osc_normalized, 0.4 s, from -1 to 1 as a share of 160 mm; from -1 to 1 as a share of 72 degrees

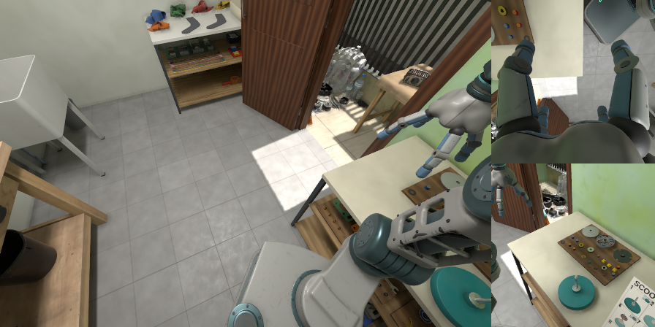R 493 -101 1153, 0 0 -100, 0 100 0, 160, tips 0 -93 158, 93 0 158, 0 93 158, -93 0 158. Base. Camera 5 193 1542, 51 23 -83, 41 -91 0

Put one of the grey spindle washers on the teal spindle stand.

[0.002, -0.004, 0.000, 0.000, 0.000, 0.000, -1.00, 0.000, 0.000, 0.000, 0.000, 0.000, 0.000, 0.000, 0.000, 0.000, 0.000, 0.000, 0.000, 0.134, -0.016, -0.198]
